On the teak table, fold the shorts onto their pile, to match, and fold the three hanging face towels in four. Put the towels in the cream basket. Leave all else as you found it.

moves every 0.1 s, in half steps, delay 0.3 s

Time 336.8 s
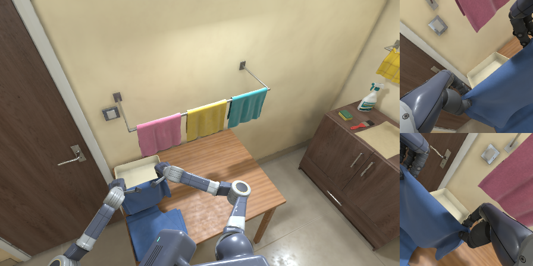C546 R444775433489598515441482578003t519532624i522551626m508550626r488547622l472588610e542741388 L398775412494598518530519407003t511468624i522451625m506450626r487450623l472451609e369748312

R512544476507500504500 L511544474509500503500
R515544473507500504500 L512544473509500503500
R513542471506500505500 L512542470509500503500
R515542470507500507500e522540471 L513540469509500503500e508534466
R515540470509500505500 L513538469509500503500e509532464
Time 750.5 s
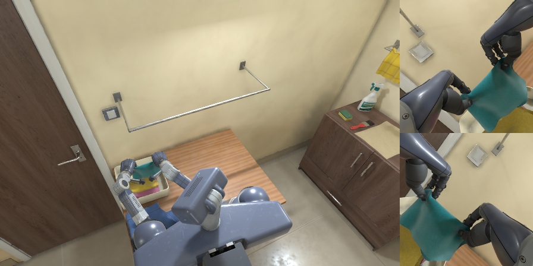C546 R428790473473584548451445568003t521535624i522553627m508551626r487547622l472549609e520794398 L398790462496584555499555416004t513466624i522450626m508446628r488453622l473413610e441801363

R463520534511496505500 L457520528514494505500
R471516528510496507500 L467516524511494505500
R482508519509498505500 L479508516507496504500
R493504513 L489502509506498503500
L497500503
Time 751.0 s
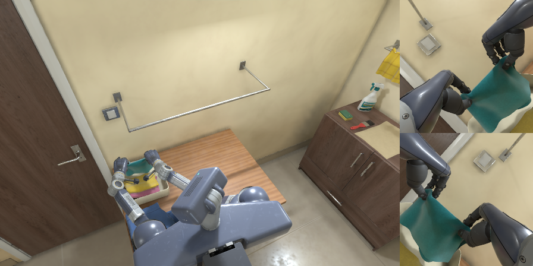C546 R415795483466576555450436558002t521535624i522554627m508551626r487547622l472549609e514788402 L384795471489576564501565424004t513466624i522449626m508445628r488453622l473413610e437799365

hold
hold
L501498499
hold
hold
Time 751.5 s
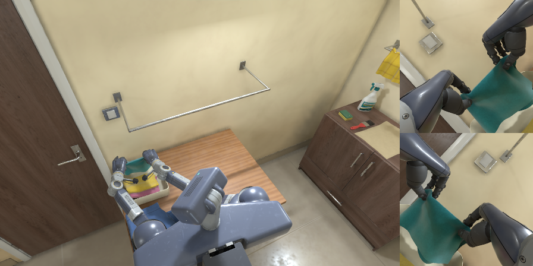C546 R412797486465574557451433556002t521535624i522554627m508551626r487547622l472549609e512785403 L381797474487574566502567426004t512466624i522449626m508445628r488453622l473413610e436798367

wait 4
R501502501 L500500500
R500506503503500500500 L499506501501500501500
R499512507504500501500 L496514504504500501500
R496522507504500501500 L495522506504500501500
R494530503504500501500 L494530503504500501500
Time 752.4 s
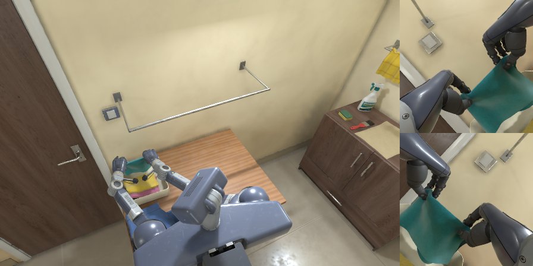C546 R412797486465574558451433556002t521535624i522554627m508551626r487547622l472549609e511785403 L381797474487574566501567426004t512466624i522449626m508445628r488453622l473413610e436798367

R498536496506498503500 L496534496506500503500
R504532484 L501532484
R511524474500500500500 L509524473
R516512466493500499500 L513512466496500499500
R519506463489500497500 L517504461490500496500
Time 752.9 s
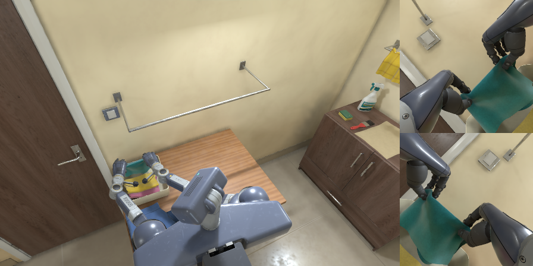C546 R410805487464571560452430553002t521535624i522554627m508551626r487547622l472549609e510784403 L379805475486571569501570428003t513466624i522449626m508445628r488453622l473413610e436798366

R517504464489500495500 L515502464486500495500
R515506470487500493500 L513506471484500493500
R512510476486500495500 L512508476484500493500
R512510478484500493500 L511512477486500495500
R511512477484500493500 L511512477486500495500
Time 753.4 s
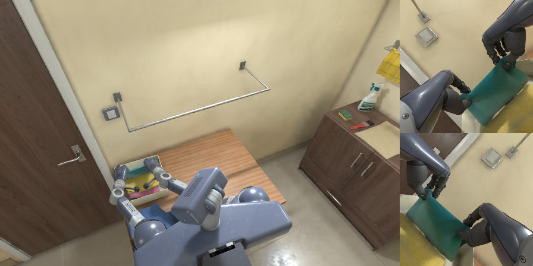C546 R414808478466577555450436558002t521535624i522554627m508551626r487547622l472549609e514790398 L383809466488577563503564423004t512466624i522449626m508445628r488453622l473413610e439802360

R511512477486500495500 L511510477486500495500
R512514478486500495500 L511512477484502493500
R512514478486500495500 L509516479484502493500
R511518480484500493500 L509518479484500496500
R511520480484500493500 L509520479484500496500
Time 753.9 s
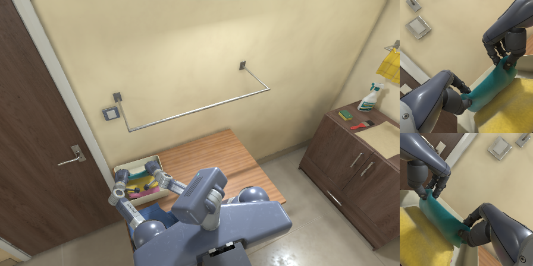C546 R416813472470585543447448566003t521535624i522554627m508550626r487547622l472549609e515792396 L385813460493585552506553415004t512466624i522449626m508445628r488453622l473413610e440803358

R512520478486500495500 L511520477486500495500
R514522477486500495500 L509520476486500495500
R511520480487500496500 L509518479487500496500
R509514484490500496500 L507514484490500496500
R507510490494500497500 L505510489494500497500
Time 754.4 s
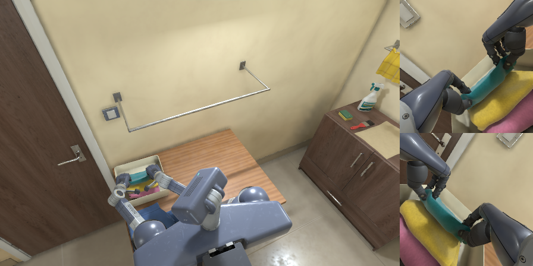C546 R418818465475592531444460573003t521534624i522553627m508550625r487547622l472549609e516793395 L388819453498592540508540409004t512467624i522450626m508446628r488453622l473413610e440803357

R505506494496500499500 L504506493496500499500
hold
hold
L501498499
hold
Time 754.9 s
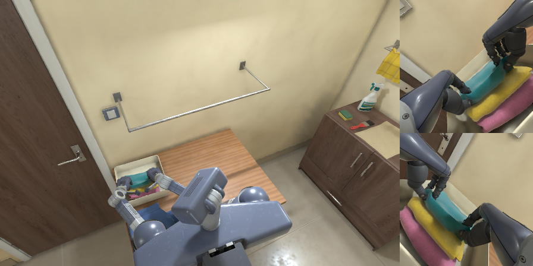C546 R420822462477594524443467575003t521534624i522553626m508550625r487547622l472549609e517793395 L389822450500594533509533406004t512467624i522450626m508446627r488453622l473413610e441804356

hold
R504498498504500501500 L501498496504500501500
R505498494509500503500 L504498493507500504500
R507498490514500505500 L505498489511500505500
R510500487519502507500 L505498486519500507500
R508500486520500508500 L507500484520500508500
R508500486519500507500 L505500486520500508500
R507500490514500505500 L505500489516500507500
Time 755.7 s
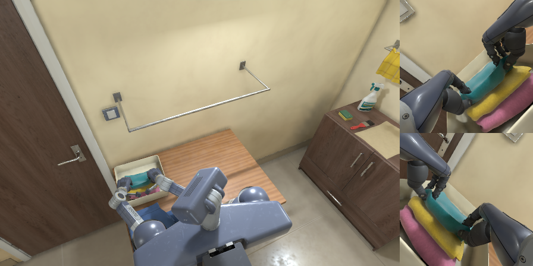C546 R420822461476592530444462573003t521534624i522553626m508550625r487547622l472549609e519795393 L390822449498592538509538408004t512467624i522450626m508446627r488453622l473413610e443805353

R504500493510500504500 L503500491511500505500
hold
R503498497501500501500
hold
hold
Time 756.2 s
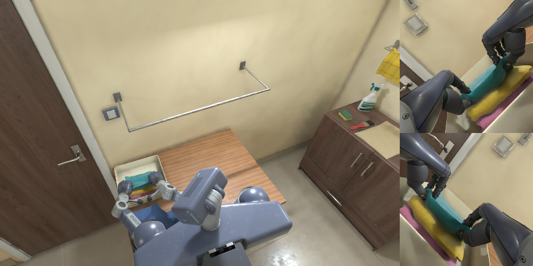C546 R421822459471586543446448567002t521534624i522553627m508550626r487547622l472549609e523799388 L390822447493585551506552415004t512466624i522450626m508446628r488453622l473413610e447807345

R504494498t499535483i497476489 L503494497i496523488
R504490498t497525489i498484493m497497497r500507501l499506501 L504490496t505474489i498513494m497509494r499493501l500502500
R506490497t495503498i500503499m498510500r499516501l498515502 L504488496t503496498i499491501m497493498r498482501l501510501
R504490496t494486501i499518499m499523501r500526501l500521501 L503488497t503512500i500480500m498483497r498474502l501510500
R503490497t494483501i499519499m498519500r501517500l502520499 L503488497t503516501i498482499m498484498r500483500l500504499
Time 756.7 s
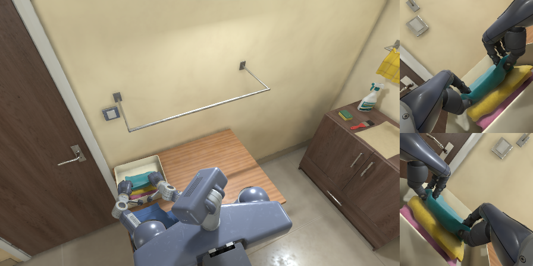C546 R421822458470585543447448567003t521535624i522554627m507550626r487547622l472549609e523799388 L390822447493585552506553415004t512466624i522450626m508445628r488453622l473413610e447807345

R501488496t495483500i499517498m498515499r501508499 L503488497t502518501i498482498m498486499r501494499
R503488497t498494500i500507499m499505499r500504499l501506499 L504490496t500507500i498492499m499494499r501495499l499497499
R504488496t500499500i500501500 L504490496t500501500i499497500m500499500l500500499
R504488496t501502500m500499500l500501500 L504490496t500498500
R501490496 L503488497
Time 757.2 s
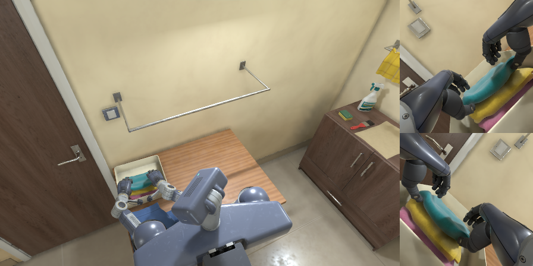C546 R422819458471585543447448567041t514518624i521575625m504574625r488571622l473575609e523799388 L391819446493585552506553415041t515482624i521426625m504425625r487430622l472423610e447807345

R503494497i500499500 L503492497
hold
hold
R501498499
hold
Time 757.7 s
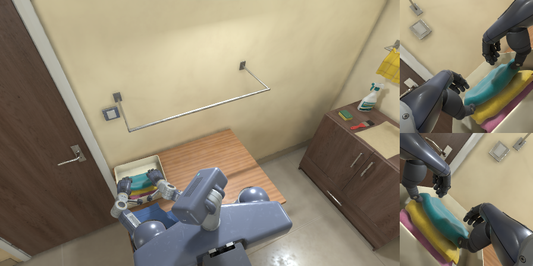C546 R422817457470585543447448567040t515519624i521574625m504574625r487574622l473576609e523799388 L391817445493585552506553415040t515481624i521426625m504426625r487425622l472423609e447807345

hold
R503498500 L503498500
L506498500
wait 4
R504488498499500501500t500492500i500508500m500509500r500509500l500507500 L501488499499500499500t500509500i500491500m500491500r500491500l500491500
R507476498496502502500t500484500i500516500m500517500r501515500l500514499 L503476497497498497500t500516500i500484500m500484500r501486500l500485499
R508458500490504499500t500485500i500515500r500515500 L501458496493496496500r500486499l500487498
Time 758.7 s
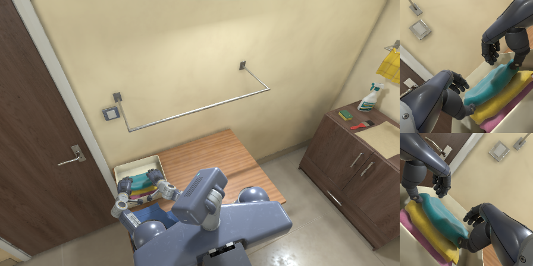C546 R422817457471585543447448567040t515519624i521574625m504574625r487574622l473576609e523799388 L391817445493585552506553415040t515481624i521426625m504426625r487425622l472423609e447807345

R511442500486506498500 L501444496487496493500r500492499
R514434502483504495500 L500434497484496491500
R516432504481502493500 L497432497483498492500m500499500l500497499
R519434507481500493500 L496434499481500493500e468474563
R520440508483498492500 L496438499481500493500
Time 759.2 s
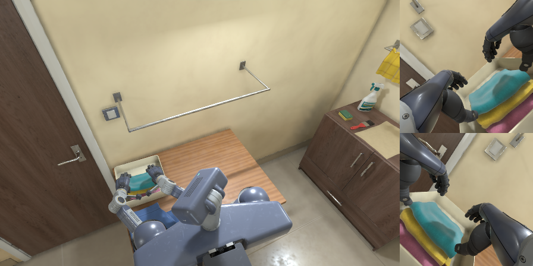C546 R424807457472589537449454572072t515503624i521591626m504590625r487591622l472590608e522798389 L391808444495589546510546412071t515496624i521410625m504410625r487410621l473411609e445806348

R516454507486498492500 L499454499484500493500
R511470503490500496500 L500470497489500497500
R507486501 L501484499
L503492500499502499500
hold
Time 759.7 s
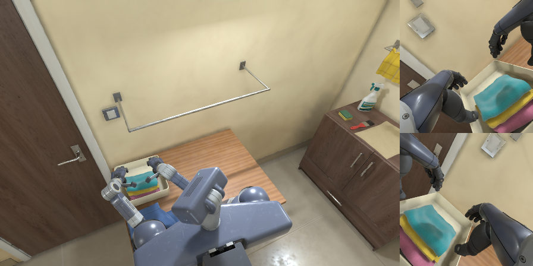C546 R428793459478595522445469578073t515503624i521591626m504591625r487591622l472590608e515792396 L390793444501595531513531406072t515497624i521410625m504409625r487409621l473407608e437800363

L501500499500500500500
hold
hold
hold
R504500498
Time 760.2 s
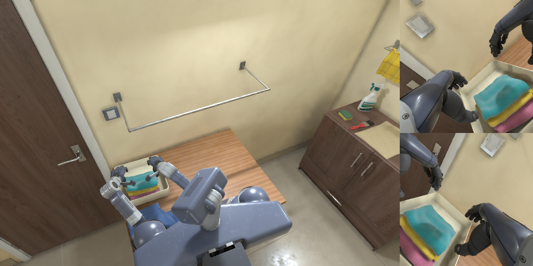C546 R428792459478595522446470579073t515503624i521591626m504591625r487591622l472590608e514791397 L390792444502595530513529405072t515497624i521410625m504409625r487409621l473407608e435799365

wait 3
R505494494t500492500i500508500m500508500r500508500l500507498 L505494494500498500500t500508500i500492500m500493500r500492500l500494497
R511490488500504500500t500485499i500515499m500516500r500515500l500512495 L508490488t500515499i500487500m500484500r500484500l500492496
R518486481499508501500l500511495 L512486481501496499500
R526480475497510503500l500507496 L515480473501492499500t500507499i500493499l500494497
R536474465497512503500 L519474463500490497500l499494497
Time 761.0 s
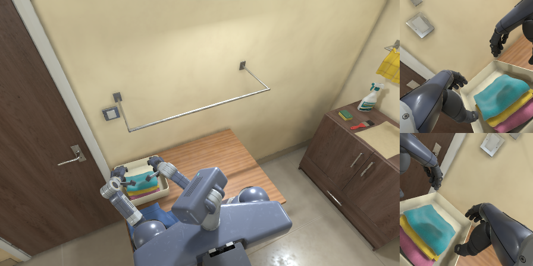C546 R428792459478595522446470579077t515501624i521593626m504593625r487593622l472592608e514791396 L390792443502595530513529405076t515499624i521407625m504408625r487407621l473406608e436799364

R543472458497512503500 L524472457501490496500l499494497
R545474455499512501500r500501500 L527474451503490497500l499494497
R545476455499510501500 L528476450501492499500l499496498
R547480453500506500500 L528480450
R550486453500504500500 L528484450
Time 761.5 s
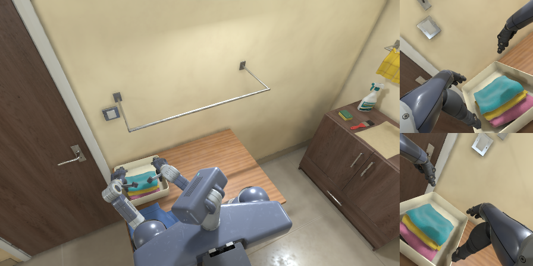C546 R436787451478595522454470584096t515488623i521604625m504607625r487606622l472604602e516794393 L394787436502595531521530407096t515512623i521396625m504394625r487393621l473399604e438801361

R550488453 L530488448
R551488452500500500500 L530488448501500499500
R551488452501500499500 L533488448
R552492453501502499500 L533490448
R551494455 L533494448500502500500
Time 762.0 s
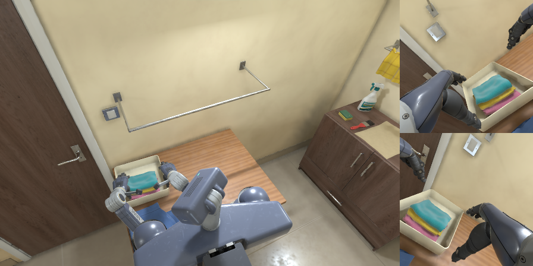C546 R448782439478595523460470586096t515488623i521604625m504607625r487607622l472604602e521798387 L401782422501595532525531408096t515512623i521396625m504394625r487393621l472396602e441804356

R550494456500500500500 L531494450
R543496461 L529496458500502500500
R536498468 L523496467500502500500
R525498480 L515498476
R515498487 L509500484
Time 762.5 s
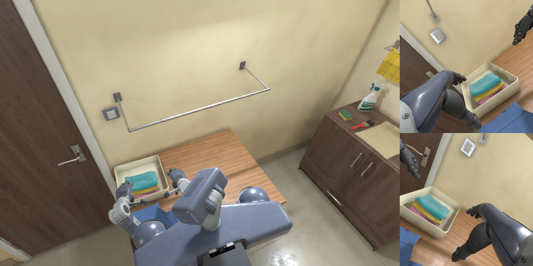C546 R462780426478595524461469586096t515488623i521604625m504607625r487607622l472604602e528803382 L409780408501594533524532408096t515512623i521396625m504394625r487393621l472396602e445806348

hold
hold
L503498500
hold
B499500500
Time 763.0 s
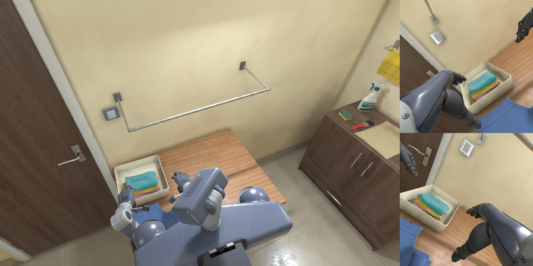C546 R467779421478595524460469586096t515488623i521604625m504607625r487607622l472604602e531804380 L413780402501594533523532408096t515512623i521396625m504394625r487393621l472396602e447807344

L503498497 B491500500
B476500500
B460500501
B451500501
L505494489501500501500 B448500501
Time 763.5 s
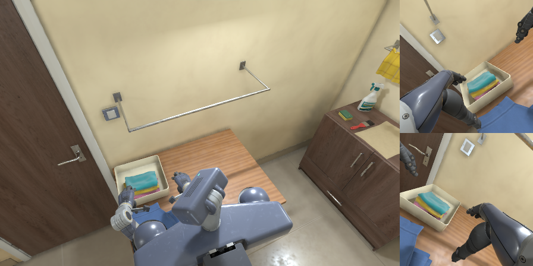C546 R468780420479595524460470587096t515488623i521604625m504607625r487607622l472604602e531804378 L413780401502595533523531408096t515512623i521396625m504394625r487393621l472396602e447807343

B453500501
B465500500
B482500500
R497504511500500500500 L497504511
hold
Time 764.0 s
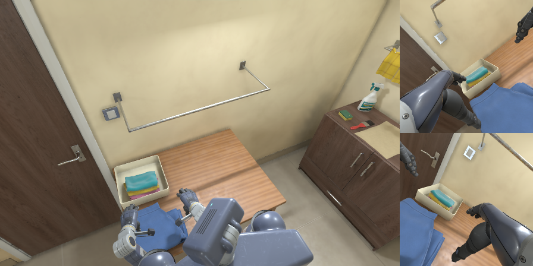C546 R476779393478594525460468586096t515488623i521604625m504607625r487607622l472604602e539804355 L422779374501594534523532408096t515512623i521396625m504394625r487393621l472396602e455807320

hold
hold
hold
hold
hold
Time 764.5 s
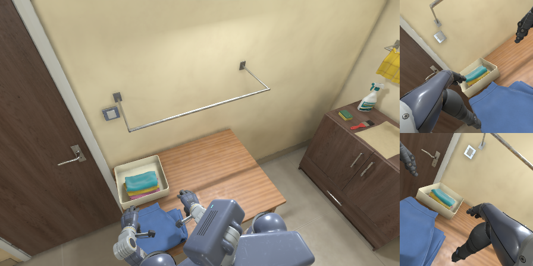C546 R476780394478595524460469586096t515488623i521604625m504607625r487607622l472604602e541804351 L422780375501595533523531408096t515512623i521396625m504394625r487393621l472396602e457807316

hold
hold
hold
hold
hold
